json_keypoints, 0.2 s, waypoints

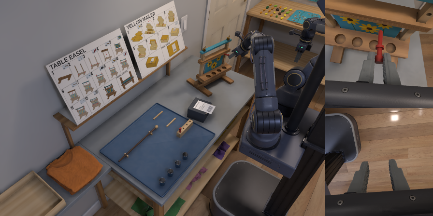R 123 -468 283, 0 0 -100, -1 -100 0, 32. L 471 -290 256, 59 -12 -80, -15 -99 3, 13. Base. Camera -70 1116 1159, 45 -57 -69, -79 -62 0
{"right": {"points": [123.2, -467.4, 403.0, 123.4, -441.9, 282.9, 123.2, -493.9, 283.1]}, "left": {"points": [400.3, -275.7, 352.0, 468.6, -305.8, 256.6, 473.5, -273.6, 255.5]}, "base": [0.0, 0.0, 0.000]}

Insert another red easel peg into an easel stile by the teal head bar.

{"right": {"points": [123.4, -467.5, 402.9, 123.6, -442.0, 282.8, 123.4, -493.9, 283.0]}, "left": {"points": [395.4, -321.0, 343.7, 475.0, -347.7, 257.4, 478.8, -328.0, 257.1]}}
